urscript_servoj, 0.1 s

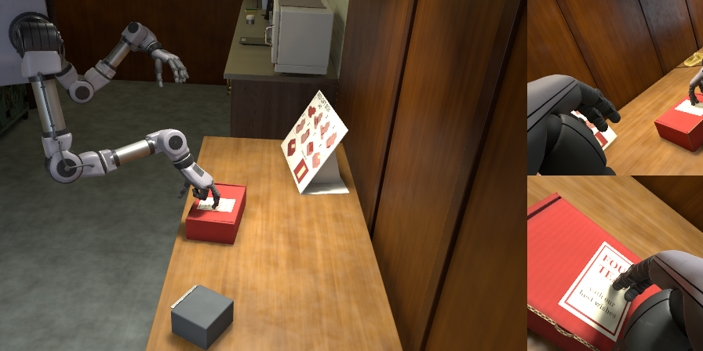R joints -5 17 104 -1 -77 42, 423 -403 882, -12 9 -99, 79 -59 -15, 96, tips 15 -13 123, 26 106 124, 5 103 125, -11 40 66, -27 38 59. L joints 24 0 112 59 -99 -25, 511 74 1118, -4 -47 -88, -48 78 -40, 78, tips 15 0 125, 25 -93 125, 5 -93 125, -15 -93 122, -38 -93 107. Torso joints 561. Base. Camera -122 -1708 1763, 45 75 -49, 87 -49 5
servoj([-0.0841, 0.2980, 1.8146, -0.0255, -1.3392, 0.7272]) # right
rq_move(0) # right
set_thumb([0.015, -0.013, 0.123]) # right
set_index([0.026, 0.106, 0.124]) # right
set_middle([0.005, 0.103, 0.125]) # right
set_ring([-0.011, 0.040, 0.066]) # right
set_little([-0.027, 0.038, 0.059]) # right
servoj([0.4158, -0.0034, 1.9557, 1.0290, -1.7244, -0.4430]) # left
rq_move(48) # left
set_thumb([0.015, 0.000, 0.125]) # left
set_index([0.025, -0.093, 0.125]) # left
set_middle([0.005, -0.093, 0.125]) # left
set_ring([-0.015, -0.093, 0.122]) # left
set_little([-0.038, -0.093, 0.107]) # left
set_torso([0.561])
set_base([0.000, 0.000, 0.0000])

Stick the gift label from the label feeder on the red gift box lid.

servoj([-0.0122, 0.3287, 1.7268, 0.0175, -1.3243, 0.7093]) # right
set_thumb([0.016, -0.013, 0.123]) # right
set_middle([0.005, 0.109, 0.125]) # right
set_little([-0.027, 0.038, 0.060]) # right
servoj([0.4167, -0.0028, 1.9558, 1.0300, -1.7250, -0.4418]) # left
rq_move(49) # left
